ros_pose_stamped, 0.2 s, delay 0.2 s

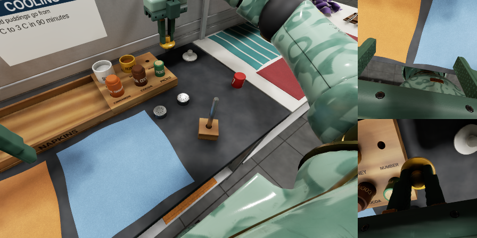R 639 -296 118, 8 0 -100, 1 -100 0, 18. L 389 138 181, 0 0 -100, 0 -100 0, 110. Base. Head -34 54. Camera 199 -41 386, 48 -33 -81, -57 -82 0
right_pose: {position: {x: 0.6389, y: -0.2961, z: 0.1185}, orientation: {x: -0.999, y: -0.003, z: -0.042, w: 0.002}}
right_gripper: {position: 0.0184}
left_pose: {position: {x: 0.3887, y: 0.1379, z: 0.1810}, orientation: {x: -1.000, y: 0.000, z: 0.000, w: 0.001}}
left_gripper: {position: 0.1100}
base: {forward: 0.0000, left: 0.0000, turn_left: 0.000}
head: {pan: -0.601, tilt: 0.949}

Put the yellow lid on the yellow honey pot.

right_pose: {position: {x: 0.6749, y: -0.2203, z: 0.1215}, orientation: {x: -0.999, y: -0.003, z: -0.043, w: 0.002}}
right_gripper: {position: 0.0136}
left_pose: {position: {x: 0.3885, y: 0.1382, z: 0.1810}, orientation: {x: -1.000, y: 0.000, z: 0.000, w: 0.000}}
